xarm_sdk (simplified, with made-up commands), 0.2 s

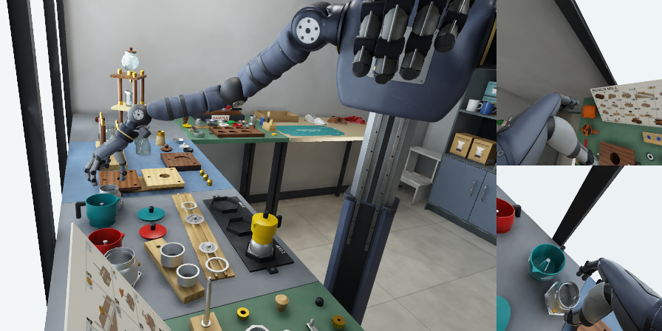R 328 -722 95, 0 0 -100, 91 -42 0, 68, tips 15 5 125, 24 88 126, 6 88 125, -10 40 66, -21 39 59. L 630 40 536, 0 0 -100, -100 0 0, 96, tips 15 12 123, 21 -106 124, 4 -106 125, -13 -107 122, -28 -104 102. Base. Camera 949 86 538, -83 -43 -35, -50 86 11
right.set_servo_cartesian([327.6, -722.3, 94.7, -179.9, -0.2, 65.4])
right.set_gripper_position(600)
right.move_thumb(14.8, 5.5, 124.6)
right.move_index(23.6, 88.5, 125.6)
right.move_middle(5.9, 87.9, 125.3)
right.move_ring(-9.8, 40.0, 66.0)
right.move_little(-21.2, 38.7, 59.2)
left.set_servo_cartesian([630.2, 39.5, 536.2, 179.9, 0.0, -89.9])
left.set_gripper_position(850)
left.move_thumb(15.1, 12.0, 123.1)
left.move_index(21.1, -105.7, 124.2)
left.move_middle(4.0, -106.2, 125.3)
left.move_ring(-12.5, -106.9, 121.5)
left.move_little(-28.1, -104.4, 102.2)
base.move(0.0, 0.0, 0.0)

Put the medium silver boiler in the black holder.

right.set_servo_cartesian([327.2, -722.6, 94.1, -180.0, 0.1, 65.4])
right.set_gripper_position(599)
right.move_thumb(14.8, 5.5, 124.7)
right.move_index(23.5, 88.7, 125.6)
right.move_middle(5.8, 88.1, 125.3)
right.move_ring(-9.8, 40.0, 65.7)
right.move_little(-21.5, 38.8, 58.4)
left.set_servo_cartesian([630.2, 39.4, 536.2, 179.9, 0.0, -89.9])
base.move(0.1, 0.0, 0.0)
